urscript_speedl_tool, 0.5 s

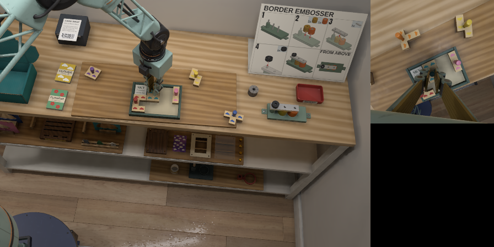R -57 1308 813, 0 100 0, 81 1 -59, 15. Base. Camera 1375, 5 89 45, 100 -5 0

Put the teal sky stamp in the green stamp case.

speedl(in_tool([0.000, 0.000, 0.000, 0.00, 0.00, 0.00]), a=5)
rq_move(216)
set_base([0.000, 0.000, 0.000])
